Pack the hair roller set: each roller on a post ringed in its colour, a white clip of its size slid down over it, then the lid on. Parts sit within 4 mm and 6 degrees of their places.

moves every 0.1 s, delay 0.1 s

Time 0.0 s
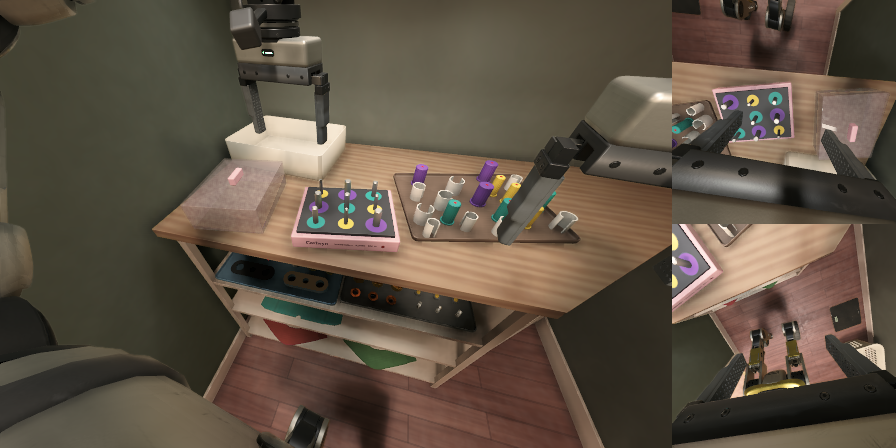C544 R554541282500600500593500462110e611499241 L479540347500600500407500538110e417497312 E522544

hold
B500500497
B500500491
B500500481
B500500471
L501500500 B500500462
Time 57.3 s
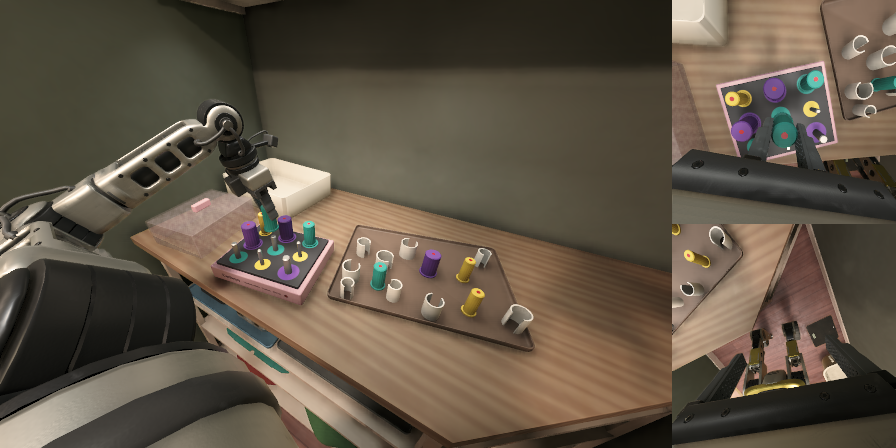C534 R569545256500600500571500430110e607503196 L460572365519597518569500427030e400548311 E544534

L500516500
L500518501
L500520500
L500521500
L500521500e499506496
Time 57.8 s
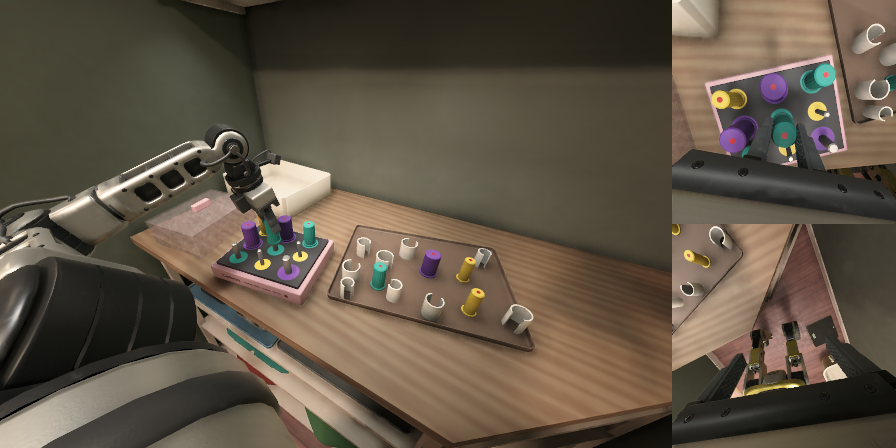C534 R569545256500600500571500430110e607503196 L460581365519597518569500427030e399549309 E544534

L500517500
L500512500
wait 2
L500501500
hold
L500501500500500501510
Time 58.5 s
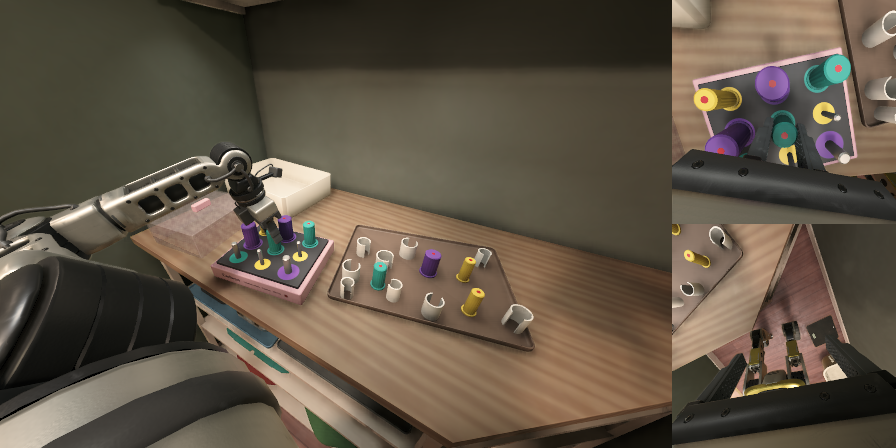C534 R569545256500600500571500430110e607503196 L460588365519597518569500427030e398551307 E544534

hold
hold
hold
L500498500
L500489500
L501478500
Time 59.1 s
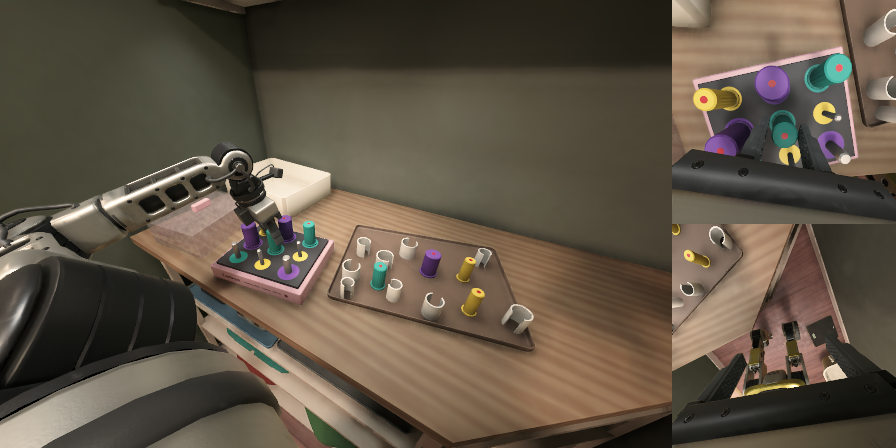C534 R569545256500600500571500430110e607503196 L460587365518597518569501427040e398550308 E544534

L505466499499498500500
L511459497498495501500
L526470492497490503500
L541486488496486504507
L548501485495485504500
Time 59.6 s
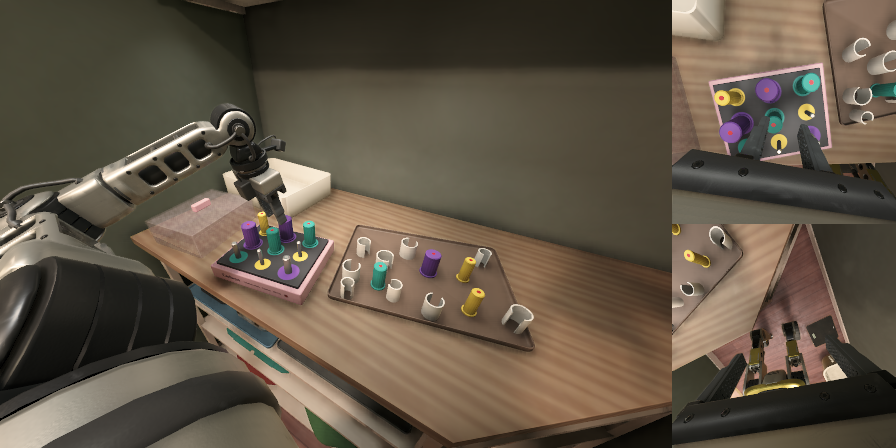C534 R569545256500600500571500430110e607503196 L468571363513598516577500436040e405540319 E544534

L549509484495485503500
L549513484495484502500
L549513484494484502500e541471527
L549512485494484502500
L549511485495484502500
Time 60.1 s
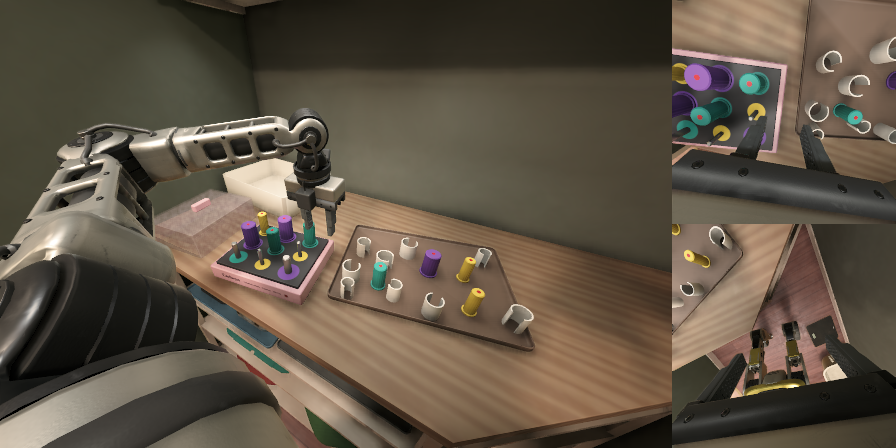C534 R569545256500600500571500430110e607503196 L495576354503600509592500460047e426523334 E544534

L549513484494485501500
L549513485495486500500
L543515487496490500500e544490509
L535516489498494500500e536496506
L522514494e522502504
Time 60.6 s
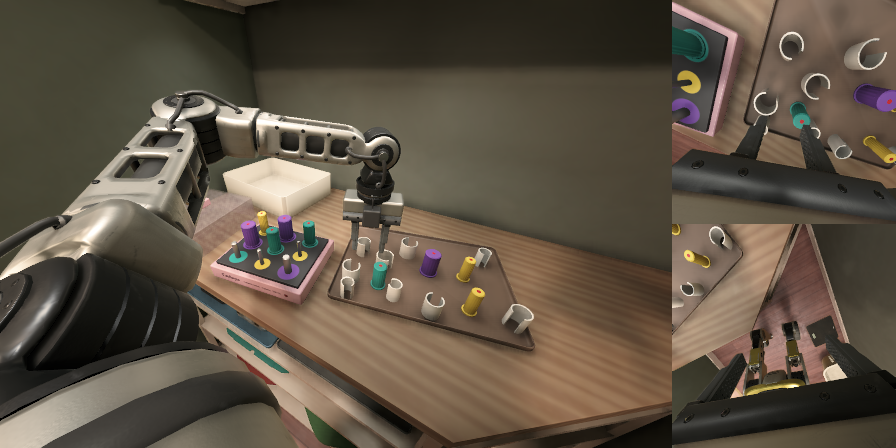C534 R569544256500600500571500430110e607503196 L521584346499600500599501484047e451518341 E544534

L510512498e510503502
hold
L500502500
hold
hold
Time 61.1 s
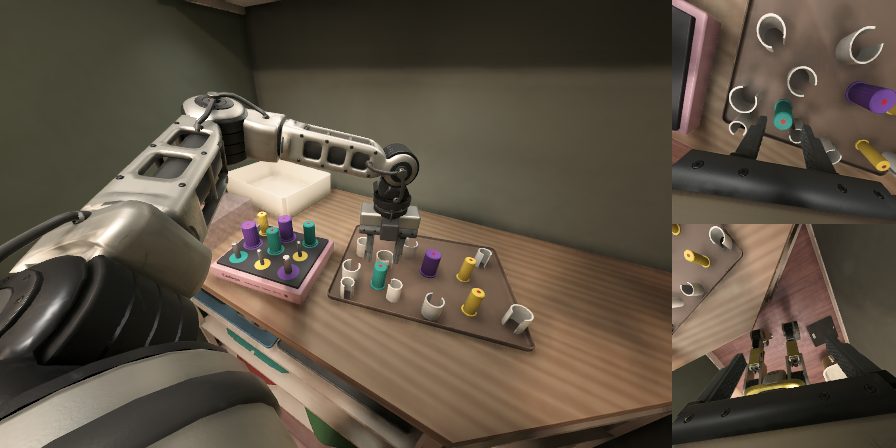C534 R569545256500600500571500430110e607503196 L525588345500600500599500485047e454519342 E544534

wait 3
L499507500
L498515500
L498521500
L500522500
L500517500
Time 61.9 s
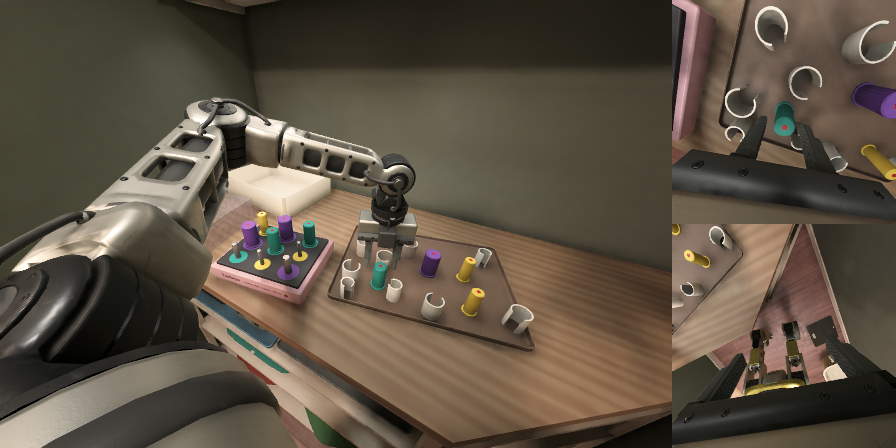C534 R569545256500600500571500430110e607503196 L524595344500600500599500485047e455522343 E544534

L500510500
L500505500
hold
hold
L500499500500500500480
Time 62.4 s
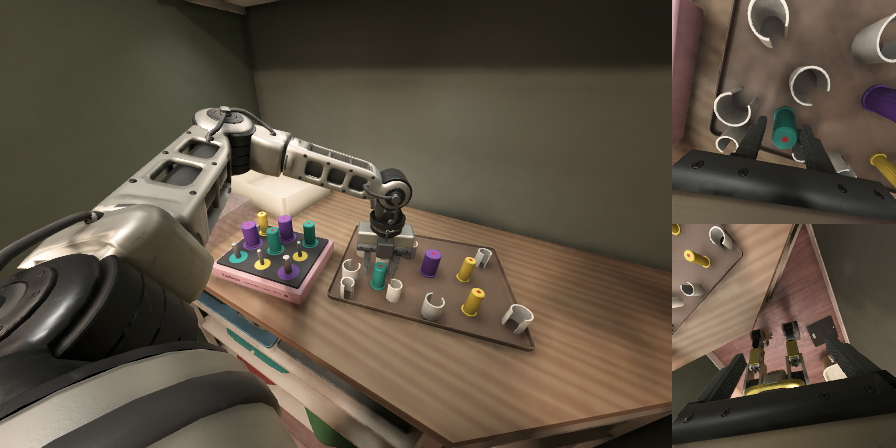C534 R569545256500600500571500430110e607503196 L524599345500600500599500485047e455523343 E544534

hold
hold
hold
L500499500
L500490500
L500477500
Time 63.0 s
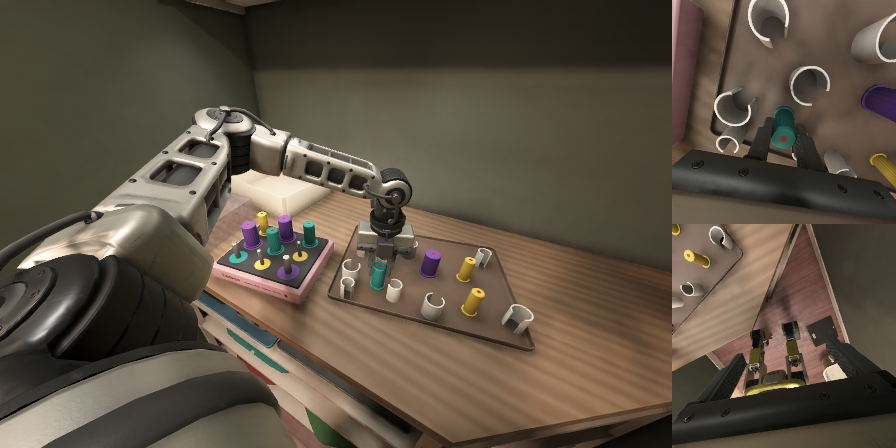C534 R569545256500600500571500430110e607503196 L524598345500600500599500485030e455522343 E544534

L500463500
L498453500e492482495
L489452502e485483494
L477456503e475489493
L463470506e463499492
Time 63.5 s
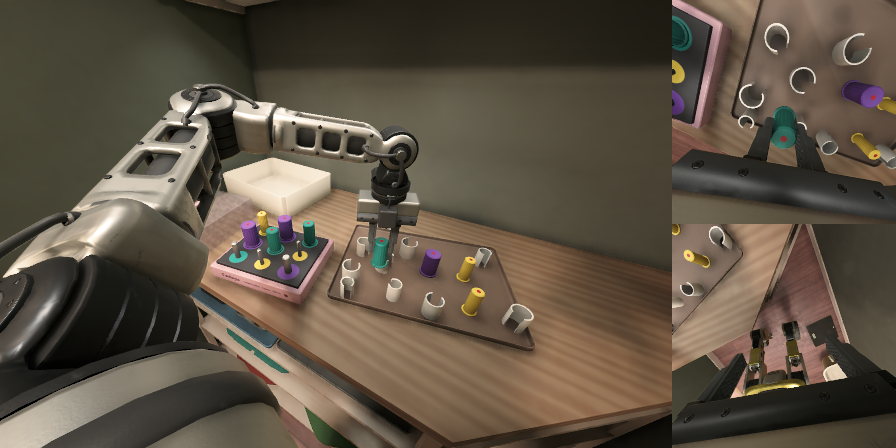C534 R569545256500600500571500430110e607503196 L521576345500600500599500485030e447515340 E544534

L453484507e454509490
L447492508e451516487
L446496508e453520484
L446497508
L446498508
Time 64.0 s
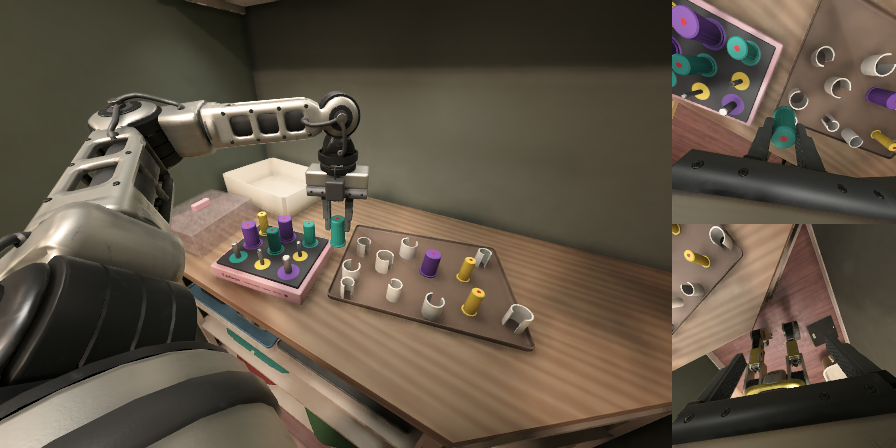C534 R569545256500600500571500430110e607503196 L497569349500600500599500485030e427521334 E544534

L446498508
L446497508
L446497509
L447497509
L452498508500500500500
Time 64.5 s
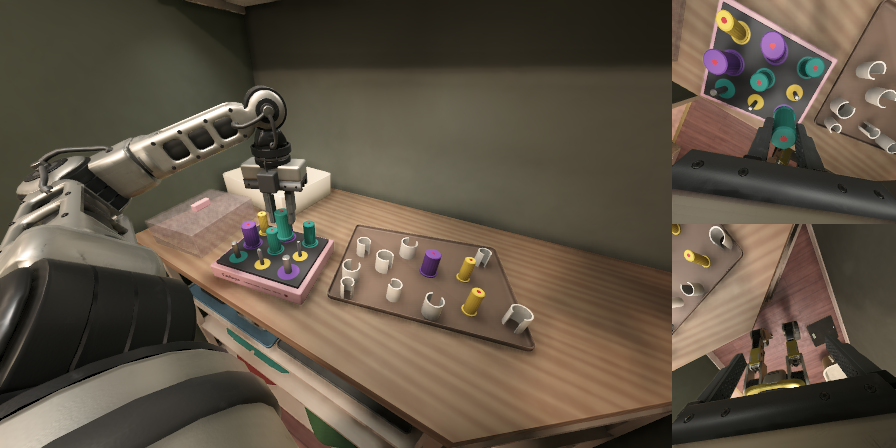C534 R569545256500600500571500430110e607503196 L465567354501600500599499485030e405540319 E544534

L456498507e483508478
L458499507500500501500e483498478
L459502506e486498480
L466505505e488500481
L479507504e492498487
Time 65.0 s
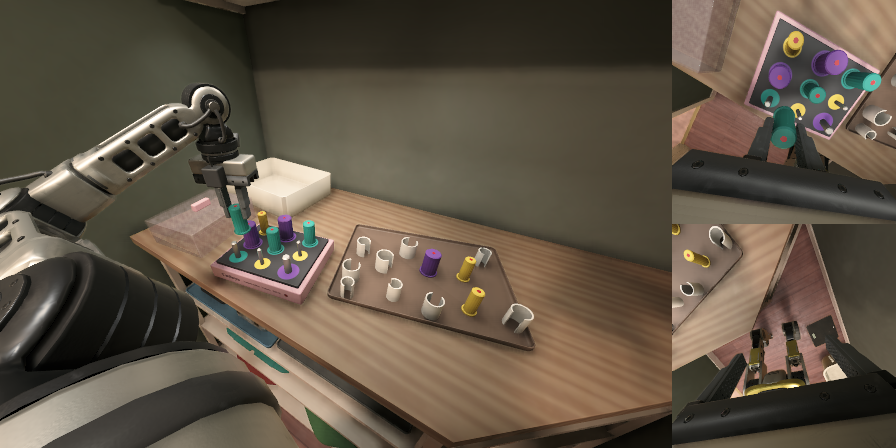C534 R569544256500600500571500430110e607503196 L443566357501600500599499485030e398542310 E544534

L491507502
L498504501
L500501500
hold
hold
hold
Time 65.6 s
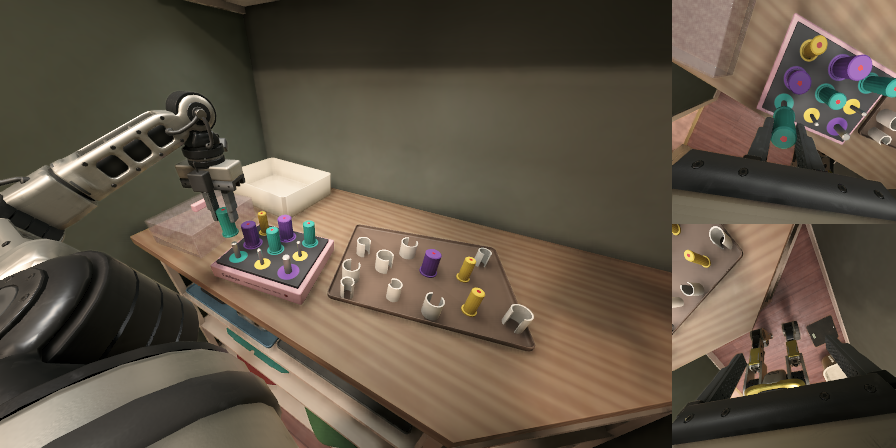C534 R569544256500600500571500430110e607503196 L437569358500600500599500485030e396542306 E544534

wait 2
L501506500
L501513500e496494494
L500516500e495491492
L500516500e497491495
L500518500
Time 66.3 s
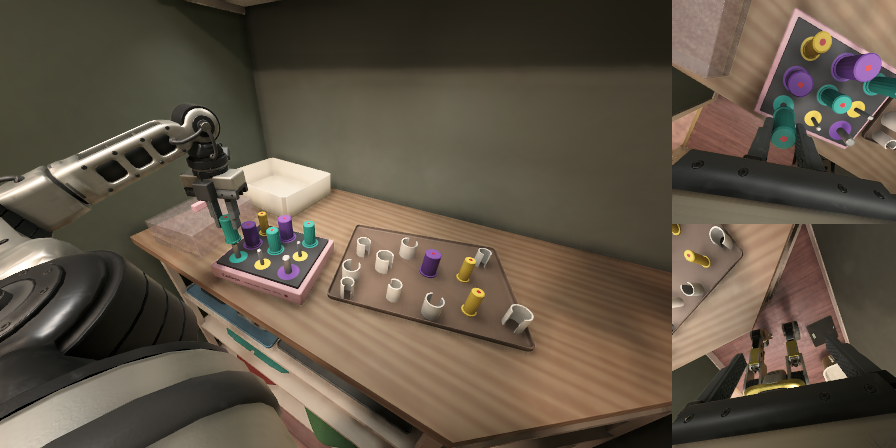C534 R569545256500600500571500430110e607503196 L437576358500600500599500485030e394539303 E544534

L500520500
L500522500
L500522500
L500517500
L500511500
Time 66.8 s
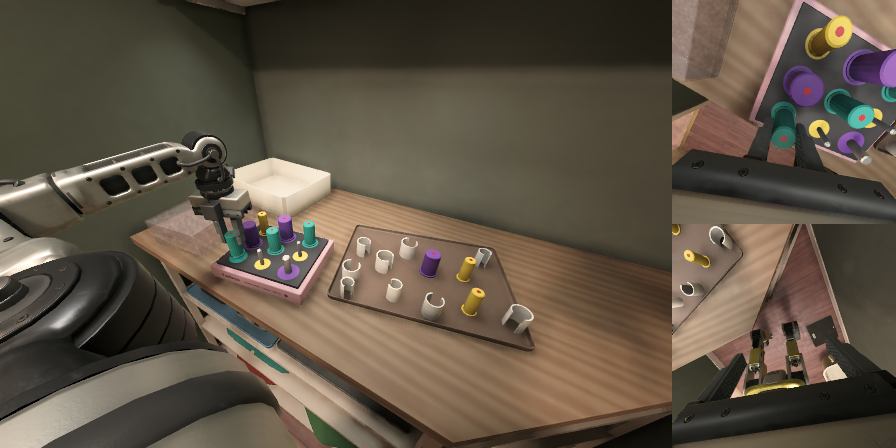C534 R569545256500600500571500430110e607503196 L437587358500600500599500485030e393538301 E544534

L500506500
hold
hold
L500500501
hold
hold
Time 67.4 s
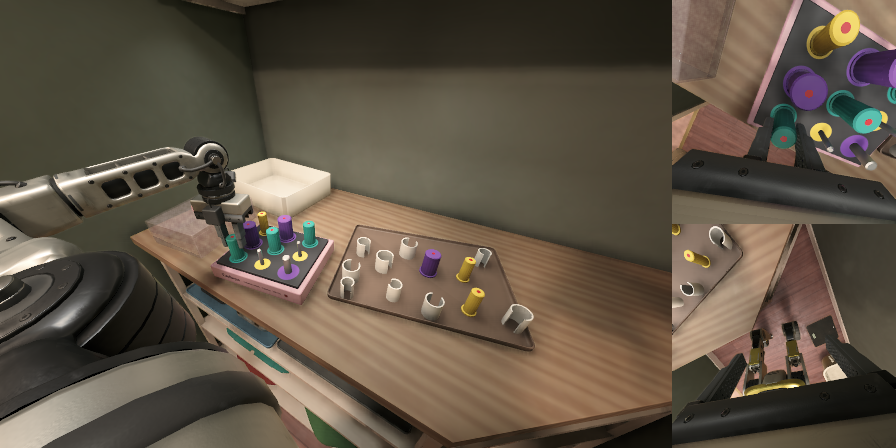C534 R569545256500600500571500430110e607503196 L437588358500600500599500485030e393538301 E544534

hold
L500501500500500500510
hold
L500500500
hold
L500499500
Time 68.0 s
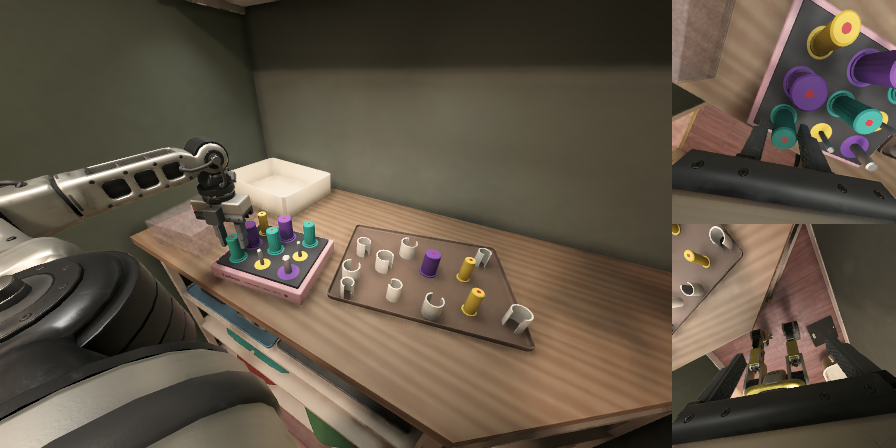C534 R569545256500600500571500430110e607503196 L437588358500600500599500485040e393538301 E544534

L500492500
L501482499
L504469499
L509459499500501500500
L524465499501502500500
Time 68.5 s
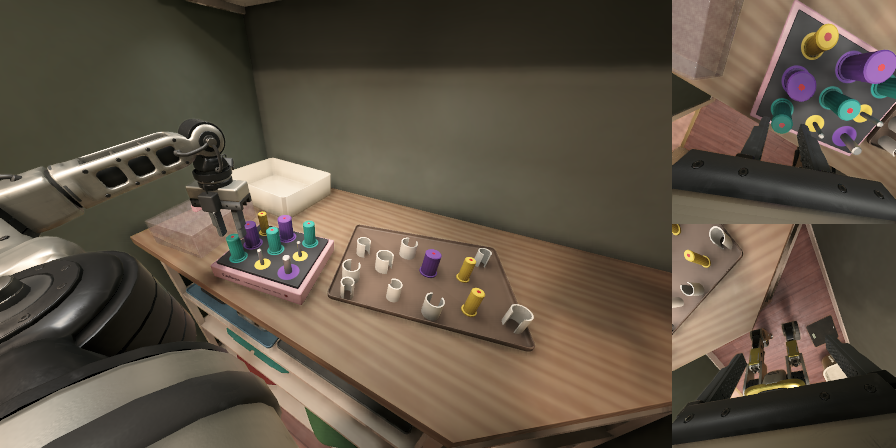C534 R569545256500600500571500430110e607503196 L439575358500600500599500484040e394537304 E544534

L540478497501503500500
L550492497502504500500
L553502497503504500500
L553506496503504499500
L553506496503505499500
